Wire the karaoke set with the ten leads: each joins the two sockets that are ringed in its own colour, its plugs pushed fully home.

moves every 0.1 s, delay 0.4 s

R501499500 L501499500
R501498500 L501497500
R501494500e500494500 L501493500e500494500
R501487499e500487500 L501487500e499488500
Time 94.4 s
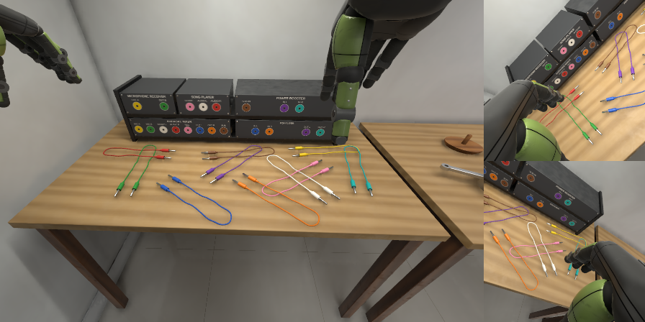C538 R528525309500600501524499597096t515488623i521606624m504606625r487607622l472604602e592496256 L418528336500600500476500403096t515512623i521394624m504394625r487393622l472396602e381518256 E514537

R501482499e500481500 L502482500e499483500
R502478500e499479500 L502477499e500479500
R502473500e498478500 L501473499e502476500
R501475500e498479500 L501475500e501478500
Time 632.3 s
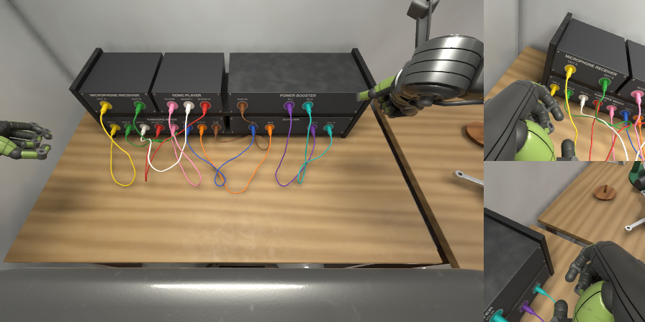C559 R577580343469579553595519526014t517526607i517568607m506543574r490541565l478539559e626529270 L395594318570566527549483415015t517474607i517432608m506456574r490460566l479461559e387599220 E500558

R537461471506490503500e495547468
R533463473506490502500
R525472480504492502500
R516482487502495501500e498505492
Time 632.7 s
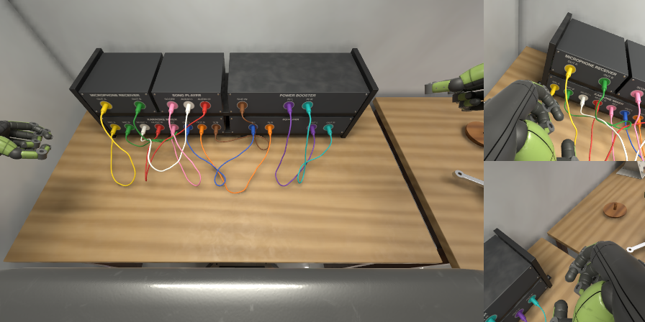C558 R594562330458572555588518543014t517526607i517568607m506543574r490541566l478539559e636550240 L395594318570566527549483415015t517474607i517432608m506456574r490460566l479461559e386599221 E500558

R507491494e500500493
R502497499
R500499501500500500500
hold
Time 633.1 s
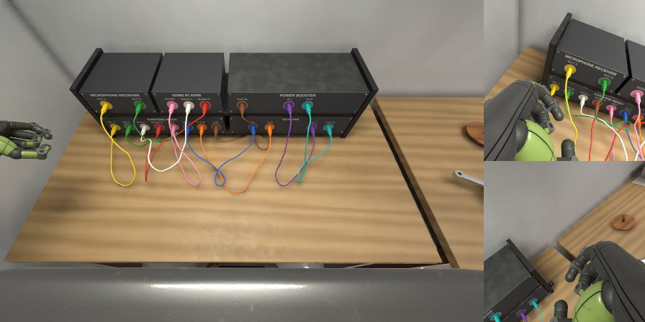C558 R606548319449566554581518555014t517526607i517568607m506543574r490541566l478539559e633566230 L395594318570566527549483415015t517474607i517432608m506456574r490460566l479461559e386599221 E500558

hold
hold
R499500501 L500500501
R499500502 L499501502
hold
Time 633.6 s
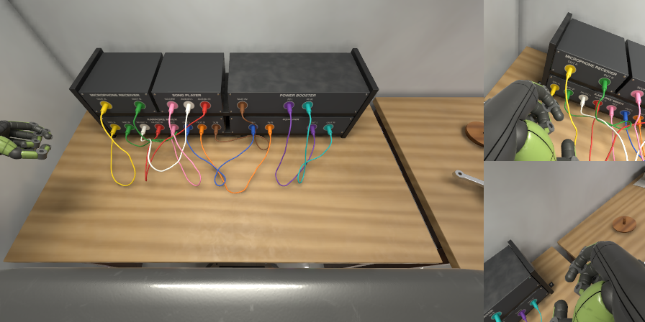C558 R608546318448566554581517557014t517526607i517568607m506543574r490541566l478539559e633566228 L395594318570566527549483415015t517474607i517432608m506456574r490460566l479461559e386599221 E500558

hold
hold
hold
hold
hold
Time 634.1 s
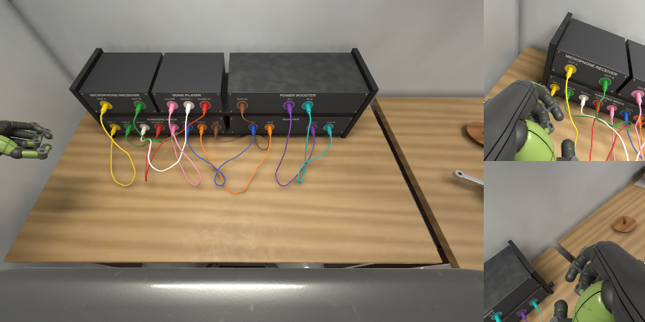C558 R607546319448566554581517556014t517526607i517568607m506543574r490541566l478539559e633565229 L395594319570566527549483415015t517474607i517432608m506456574r490460566l479461559e386599221 E500558

hold
hold
hold
hold
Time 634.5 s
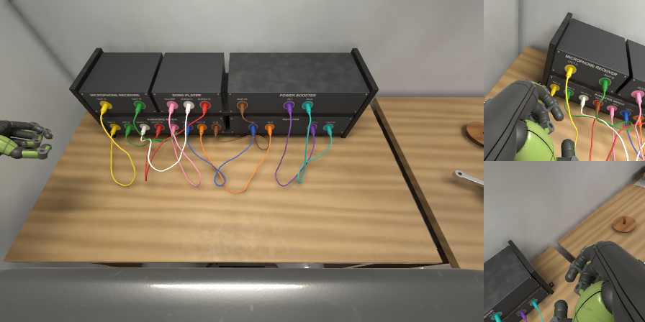C558 R607546319448566554581517556014t517526607i517568607m506543574r490541566l478539559e633565229 L395594319570566527549483415015t517474607i517432608m506456574r490460566l479461559e386599221 E500558

hold
hold
hold
hold
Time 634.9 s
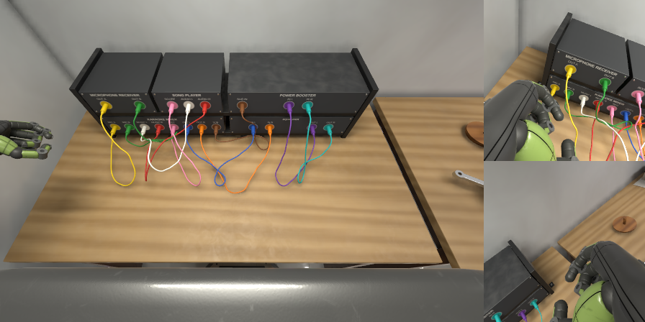C558 R607546319448566554581517556014t517526607i517568607m506543574r490541566l478539559e633565229 L395594319570566527549483415015t517474607i517432608m506456574r490460566l479461559e386599221 E500558

done
